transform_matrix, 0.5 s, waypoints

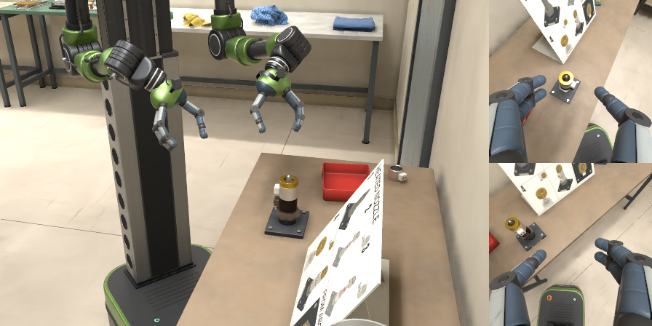R 497 -129 260, 64 7 -77, 11 -99 0, 73, tips 0 -46 146, 12 45 147, -12 45 147. L 556 103 257, 62 -25 -74, -37 -93 0, 73, tips 0 46 146, 12 -44 147, -12 -44 147. Base. Camera 1539 -621 765, -76 48 -45, 54 84 -1
right matrix: 0.761 0.109 0.640 0.497 0.083 -0.994 0.070 -0.129 0.644 0.000 -0.765 0.260; gripper: 0.073; thumb: 0.000 -0.046 0.146; index: 0.012 0.045 0.147; middle: -0.012 0.045 0.147
left matrix: 0.690 -0.373 0.620 0.556 -0.274 -0.928 -0.252 0.103 0.669 0.004 -0.743 0.257; gripper: 0.073; thumb: 0.000 0.046 0.146; index: 0.012 -0.044 0.147; middle: -0.012 -0.044 0.147
base: 0.000 0.000 0.000

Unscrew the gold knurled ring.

right matrix: 0.762 0.111 0.638 0.497 0.086 -0.994 0.070 -0.129 0.642 0.002 -0.766 0.259; gripper: 0.074
left matrix: 0.823 -0.509 0.252 0.598 -0.506 -0.859 -0.081 0.094 0.258 -0.061 -0.964 0.217; index: 0.012 -0.045 0.147; middle: -0.012 -0.045 0.147
base: 0.000 0.000 -0.001
